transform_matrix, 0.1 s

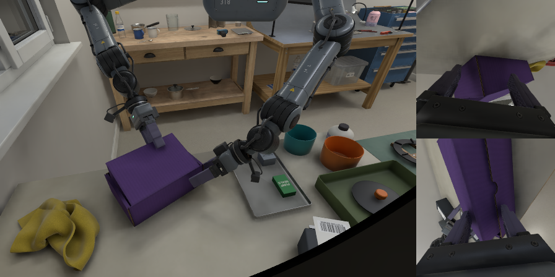R 531 -260 100, 50 47 -72, -52 -50 -69, 60. L 589 -116 48, 5 -79 -61, 91 -21 36, 94. Camera 1052 -50 533, -79 -8 -60, -9 100 -1
right matrix: 0.687 -0.524 0.503 0.531 -0.726 -0.501 0.471 -0.260 0.005 -0.689 -0.725 0.100; gripper: 0.060
left matrix: 0.412 0.910 0.052 0.589 0.574 -0.215 -0.790 -0.116 -0.708 0.355 -0.610 0.048; gripper: 0.094

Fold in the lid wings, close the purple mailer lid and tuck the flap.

right matrix: 0.687 -0.503 0.525 0.526 -0.727 -0.477 0.495 -0.263 0.001 -0.721 -0.693 0.078
left matrix: 0.412 0.910 0.051 0.589 0.574 -0.215 -0.790 -0.116 -0.708 0.355 -0.611 0.048
